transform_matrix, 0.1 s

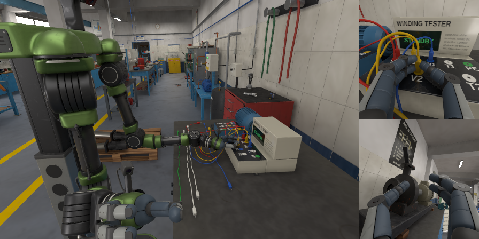R 334 -612 1340, 43 -69 58, -90 -35 25, 40, tips 0 -29 145, 12 28 147, -12 28 146. L 721 139 1037, 99 14 -4, 14 -99 -8, 4, tips 0 9 143, 12 -12 146, -12 -13 146. Base. Camera 364 -784 1531, 4 94 -35, 100 -5 -3
right matrix: -0.028 -0.903 0.428 0.334 0.635 -0.347 -0.690 -0.612 0.772 0.253 0.583 1.340; gripper: 0.040; thumb: 0.000 -0.029 0.145; index: 0.012 0.028 0.147; middle: -0.012 0.028 0.146
left matrix: 0.046 0.142 0.989 0.721 -0.071 -0.987 0.145 0.139 0.996 -0.077 -0.035 1.037; gripper: 0.004; thumb: 0.000 0.009 0.143; index: 0.012 -0.012 0.146; middle: -0.012 -0.013 0.146
base: 0.000 0.000 0.000

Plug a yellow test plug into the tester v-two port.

right matrix: -0.025 -0.902 0.430 0.337 0.635 -0.347 -0.690 -0.611 0.772 0.256 0.582 1.340; gripper: 0.041; index: 0.012 0.029 0.147
left matrix: 0.075 0.140 0.987 0.719 -0.064 -0.987 0.144 0.139 0.995 -0.074 -0.065 1.016; gripper: 0.000; thumb: 0.000 -0.025 0.119; index: 0.012 0.020 0.127; middle: -0.012 0.018 0.128
